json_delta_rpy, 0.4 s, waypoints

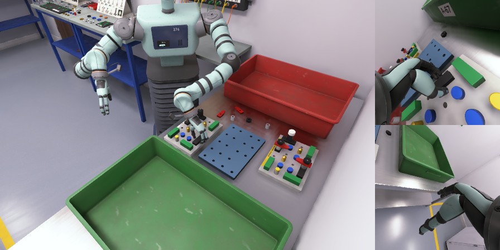R 509 -292 192, 0 1 -100, 100 0 0, 81, tips 13 -10 103, 18 89 104, 3 90 105. L 599 91 32, 0 0 -100, -72 -70 0, 31, tips 12 -18 104, 20 -61 105, 6 -62 105. Base. Camera 1327 1 783, -74 4 -67, 8 100 -3

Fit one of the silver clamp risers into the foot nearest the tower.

{"right": {"position": {"x": -0.2, "y": 0.8, "z": 0.4}, "rotation": {"roll": -0.4, "pitch": 0.1, "yaw": 0.2}, "thumb": {"thumb_x": -0.1, "thumb_y": 0.0, "thumb_z": 0.0}}, "left": {"position": {"x": -0.6, "y": 1.8, "z": 45.7}, "rotation": {"roll": 0.0, "pitch": 0.0, "yaw": -0.5}, "grip": 0.40, "thumb": {"thumb_x": 0.1, "thumb_y": 0.4, "thumb_z": 0.0}, "index": {"index_x": 0.0, "index_y": -0.8, "index_z": 0.0}, "middle": {"middle_x": 0.0, "middle_y": -0.6, "middle_z": 0.0}}, "base": {"forward": -0.2, "left": 0.4, "turn_left": 0.0}}
